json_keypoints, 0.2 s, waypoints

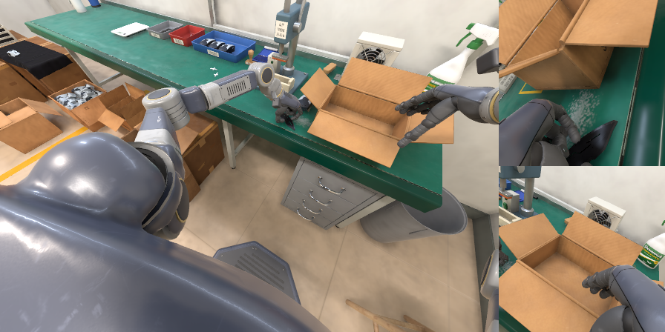R 547 -107 202, 2 33 -94, 98 18 8, 96, tips 15 -12 123, 21 106 124, 4 106 125, -13 107 122, -28 104 102. L 637 198 -1, 5 -3 -100, -69 72 -5, 15, tips 19 -25 106, 17 -66 107, 6 -44 66, -10 -41 59, -22 -40 54. Camera 93 39 479, 46 30 -83, 54 -84 0
{"right": {"points": [544.3, -146.2, 315.8, 489.9, -117.1, 197.6, 603.7, -96.4, 207.3], "thumb": [14.9, -12.0, 123.1], "index": [21.1, 105.6, 124.2], "middle": [3.9, 106.3, 125.3], "ring": [-12.6, 106.7, 121.6], "little": [-28.1, 104.4, 102.2]}, "left": {"points": [630.9, 201.5, 119.3, 624.6, 210.9, -1.4, 648.6, 185.8, 0.4], "thumb": [18.6, -25.3, 106.3], "index": [17.4, -66.3, 107.0], "middle": [6.3, -43.9, 66.3], "ring": [-10.3, -41.2, 59.1], "little": [-21.6, -40.3, 53.7]}}

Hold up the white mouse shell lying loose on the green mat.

{"right": {"points": [544.7, -146.4, 316.1, 490.4, -117.3, 197.9, 604.1, -96.7, 207.6]}, "left": {"points": [615.3, 205.9, 117.6, 633.7, 218.4, -1.4, 638.6, 187.0, 0.3], "thumb": [17.0, -26.2, 106.4], "index": [18.2, -62.4, 105.9], "middle": [6.2, -43.9, 67.1], "ring": [-10.5, -41.5, 58.9], "little": [-20.9, -40.0, 54.5]}}
